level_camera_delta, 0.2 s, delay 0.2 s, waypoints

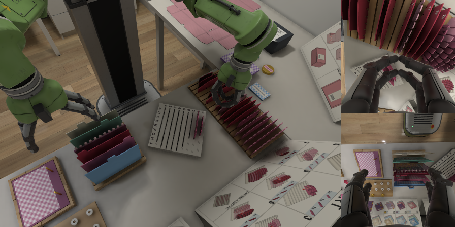R -237 425 215, 0 100 0, 83 0 56, 126, tips 18 -74 147, 18 74 147, -18 74 147, -18 -74 147. L 201 548 387, -5 99 -10, 82 -2 -58, 0, tips 18 8 145, 18 -7 145, -18 -7 145, -18 7 145. Base. Camera 654, 3 86 51, 100 -4 0

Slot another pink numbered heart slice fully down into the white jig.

R500500501500500500500 L540504525501526500506t500503501i500495502m500495501r500504501 B500500500
